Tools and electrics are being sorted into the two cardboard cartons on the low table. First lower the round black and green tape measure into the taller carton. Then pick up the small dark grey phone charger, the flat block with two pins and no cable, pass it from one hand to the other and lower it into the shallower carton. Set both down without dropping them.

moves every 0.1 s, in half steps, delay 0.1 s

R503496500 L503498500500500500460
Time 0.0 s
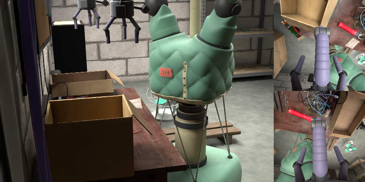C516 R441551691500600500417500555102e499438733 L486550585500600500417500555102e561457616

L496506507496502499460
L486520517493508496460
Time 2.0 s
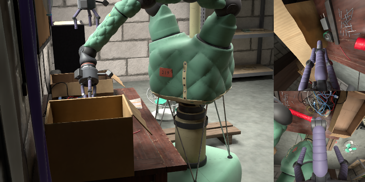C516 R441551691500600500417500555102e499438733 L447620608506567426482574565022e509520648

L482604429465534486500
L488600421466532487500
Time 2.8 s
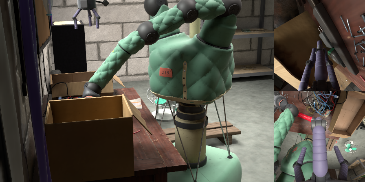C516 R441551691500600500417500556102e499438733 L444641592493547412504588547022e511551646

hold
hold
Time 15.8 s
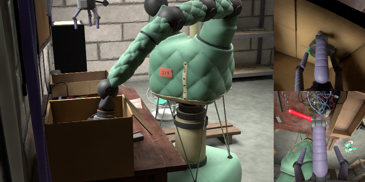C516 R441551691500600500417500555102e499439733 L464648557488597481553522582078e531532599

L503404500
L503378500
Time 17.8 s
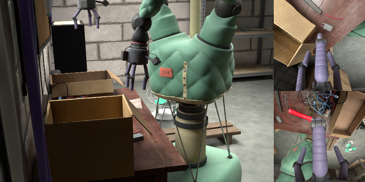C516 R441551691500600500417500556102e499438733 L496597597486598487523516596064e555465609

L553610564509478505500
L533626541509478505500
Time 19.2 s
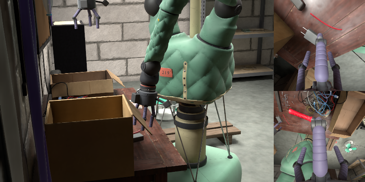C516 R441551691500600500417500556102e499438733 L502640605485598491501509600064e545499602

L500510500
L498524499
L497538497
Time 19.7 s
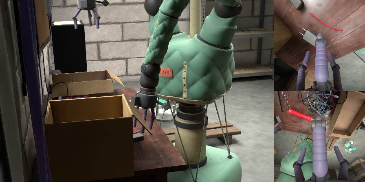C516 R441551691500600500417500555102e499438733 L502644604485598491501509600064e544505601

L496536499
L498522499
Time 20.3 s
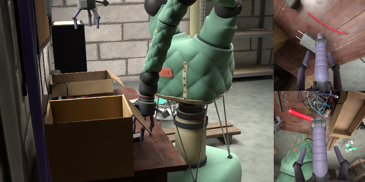C516 R441551691500600500417500555102e499438733 L501650604485598491501509600064e543510601

hold
hold
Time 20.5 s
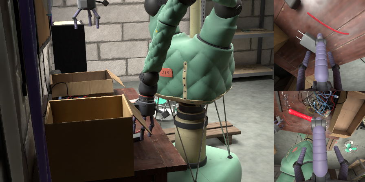C516 R441551691500600500417500555102e499438733 L501650604485599492501509600064e543510601

hold
hold
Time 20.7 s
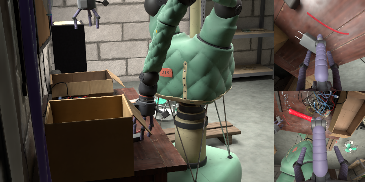C516 R441551691500600500417500555102e499438733 L501650604485599492501509600051e543510601

hold
hold
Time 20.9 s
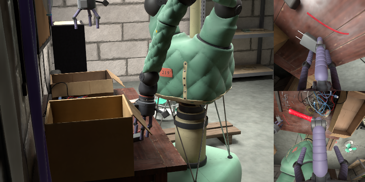C516 R441551691500600500417500555102e499438733 L501650604485599492501509600042e543510601

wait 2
R505506491497496497460 L506476502497504500500
R507518482494490492460 L508450507496508499500
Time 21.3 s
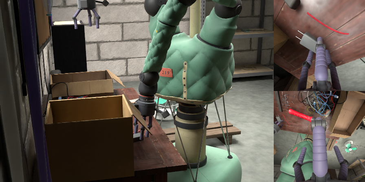C516 R441551691500600500417500555102e499438733 L501650604485599492501509600042e543510601

R512536468486484485460 L506416521491516498500
R514550456481478479500 L499394538489522498500
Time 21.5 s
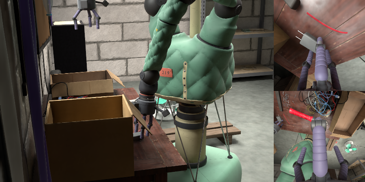C516 R442552690502600499416502554102e498439732 L501648604485598491502510600042e543507602

R515560449478474476461 L479392564487524497500
R517566443475472474500 L460400587487524497500
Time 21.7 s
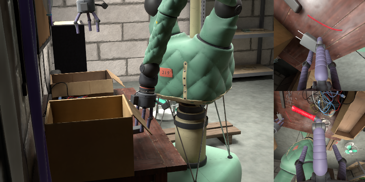C516 R443557686509599494413511547076e490441729 L501638607485598488509513599042e543495607

R518568442475472474500 L444414602487526497500
R518570442474470472500 L435420610486528498500
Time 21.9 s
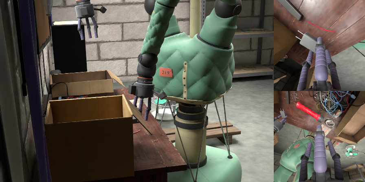C516 R444561682515598490411518541060e487442727 L499632612485598486514516598042e541492611

R520570440474470472500 L434424614484530497500
R524570441475470471500 L435424616484532497500
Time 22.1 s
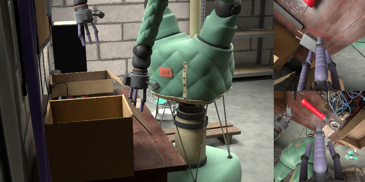C516 R445568677526595484410530530060e475447722 L492624623485597482524521595042e535484625

R527570444475470471500 L437424617484532497500
R532568448475470471500 L439424617484532497500
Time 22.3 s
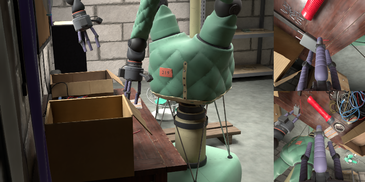C516 R446573673533592481410537523060e471450720 L488619630484597480530524592042e533481630

R536566452474470472500 L442424614484530497500
R541566456474472472500 L448428606484528497500
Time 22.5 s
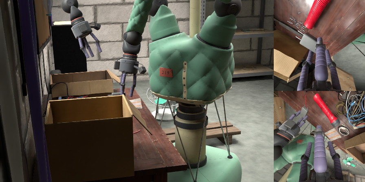C516 R449580668545587478413548510060e461458714 L481612641483596476540529587042e529475645

R542562460475472474500 L460440587489522498500
R540556466478474476500 L469454563491516498500
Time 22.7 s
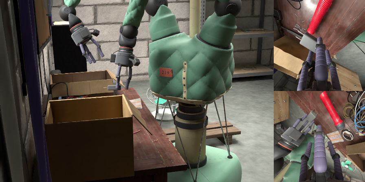C516 R452585664553581476416555499060e455465711 L477607650482595473547532582042e528472653

R535544475482480482500 L483472538496510499500
R528532482488486487500
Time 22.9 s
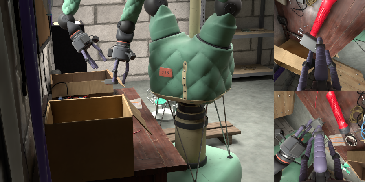C516 R454589662559577476420559492060e452468709 L475604654481594472550534580042e528471655

R519518490491492492500
hold
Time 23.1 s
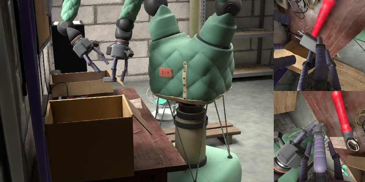C516 R457593660564572475424563485060e449473707 L474602656481594471552534578042e528470657

R504500498498498499500
hold
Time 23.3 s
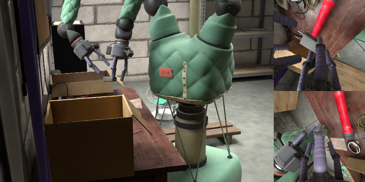C516 R458593660565571475424563483060e448474706 L474602656481594472552534578042e528470657

hold
hold
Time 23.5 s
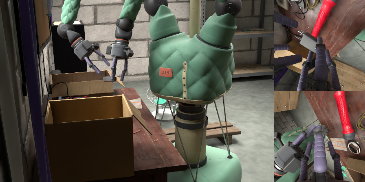C516 R458594660566571475425564483060e448474706 L474602656481594472552534578042e528470657

hold
hold
R504494501
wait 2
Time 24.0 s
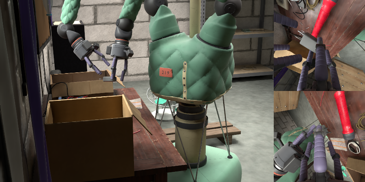C516 R458593660566571475425564483060e448474706 L474602656481594472552534578042e528470657

hold
hold
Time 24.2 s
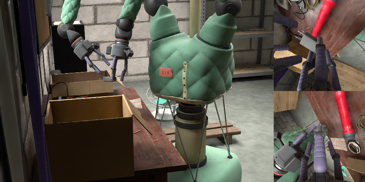C516 R458593660566571475425563483060e448473706 L474602656481594472552534578042e528470657

R511506496
R519518493
R528526489
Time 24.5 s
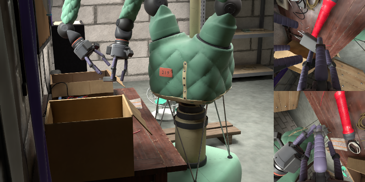C516 R459594659566571475425563483060e448474706 L474602656481594472552534578042e528470657

R532530488
R530528489
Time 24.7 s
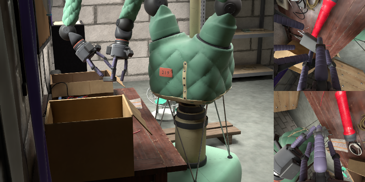C516 R461596659566571476425564483060e448475705 L474602656481594472552534578042e528470657

R526524491
R518514494
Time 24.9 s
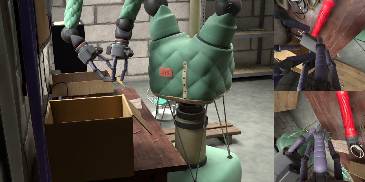C516 R463599658566571476425564483060e447477704 L474602656481594472552534578042e528470657

hold
hold
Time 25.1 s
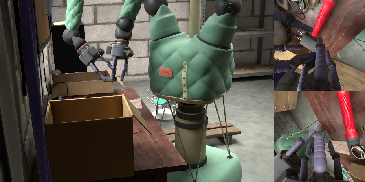C516 R464600657566571476425564483060e447478703 L474602656481594472552534578042e528470657

R503498500500500500470
hold
hold
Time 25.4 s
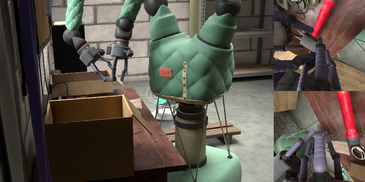C516 R465600657566571476425564483060e446478703 L474602656481594472552534578042e528470657

hold
hold
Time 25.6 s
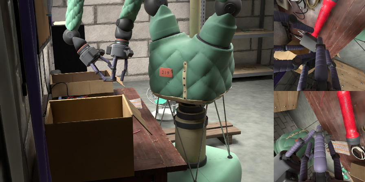C516 R465601657566571476425564483055e446478703 L474602656481594472552534578042e528470657

hold
hold
